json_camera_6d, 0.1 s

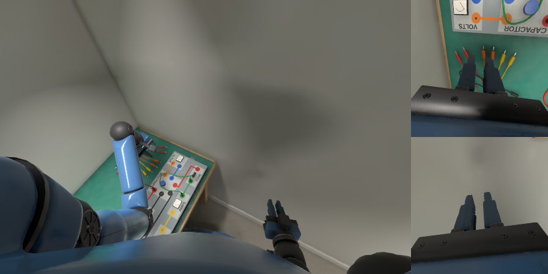R 253 251 612, 14 -43 89, -99 -13 9, 18. L -263 74 803, 19 42 88, -57 78 -25, 18. Base. Camera 861, 0 -57 -82
{"right": {"position": [0.253, 0.251, 0.612], "rotation": [-0.076, 0.894, 0.441, -0.988, -0.129, 0.090], "gripper": 0.018}, "left": {"position": [-0.263, 0.074, 0.803], "rotation": [0.801, 0.453, -0.393, -0.567, 0.785, -0.251], "gripper": 0.018}, "base": [0.000, 0.000, 0.000]}

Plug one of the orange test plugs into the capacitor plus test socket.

{"right": {"position": [0.253, 0.251, 0.612], "rotation": [-0.076, 0.894, 0.441, -0.987, -0.129, 0.091], "gripper": 0.018}, "left": {"position": [-0.276, 0.085, 0.832], "rotation": [0.802, 0.343, -0.489, -0.521, 0.802, -0.292], "gripper": 0.018}, "base": [0.000, 0.000, 0.000]}
